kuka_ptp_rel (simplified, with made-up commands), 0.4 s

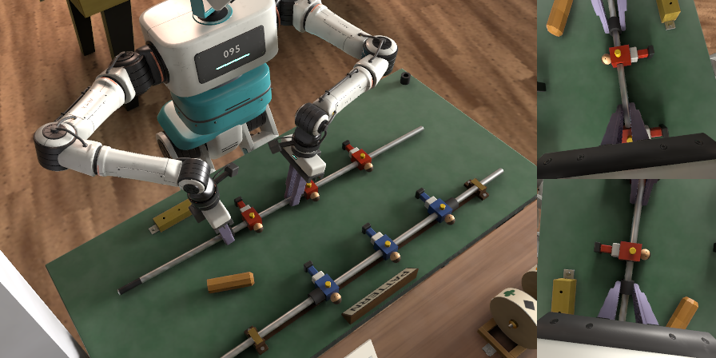R joints 108 55 -113 108 -77 72 -39, 442 -231 17, 0 15 -99, 100 -3 0, 27. L joints 84 18 -84 93 89 -81 -17, 447 -31 18, -1 -25 -97, -100 3 0, 15. Torso joints 302. Base. Camera 1186 -495 1172, -56 30 -77, 55 84 -7

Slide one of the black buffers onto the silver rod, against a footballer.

R: PTP_REL {A1 -1.19, A2 -5.42, A3 1.31, A4 -0.18, A5 -0.26, A6 -1.17, A7 5.25}
R: GRIP(0.1)
L: GRIP(0.0)
